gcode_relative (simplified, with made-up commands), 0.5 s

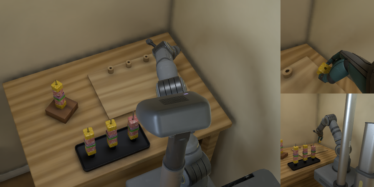R 583 -187 98, 37 7 -93, 20 -98 0, 17, tips 13 19 104, 13 60 105, 6 36 56. Base. Camera -440 434 1368, 56 -27 -79, -41 -91 2

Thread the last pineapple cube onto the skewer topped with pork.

G91 G1 X-85.3 Y90.5 Z56.3 A0.1 B0.2 C-2.9 S1.6
M100 (middle) -0.1 1.1 -2.6
